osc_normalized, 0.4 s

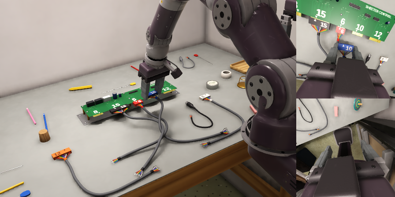R 336 -98 273, 0 0 -100, 0 -100 0, 94. L 576 271 88, 25 8 -96, 30 -95 0, 47. Base. Camera -337 560 585, 84 -25 -48, -32 -94 -7

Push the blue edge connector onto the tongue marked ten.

[0.000, -0.002, 0.000, 0.000, 0.000, 0.000, -1.00, 0.095, -0.158, -0.198, 0.008, 0.006, -0.165, 0.21, 0.000, 0.000, 0.000]
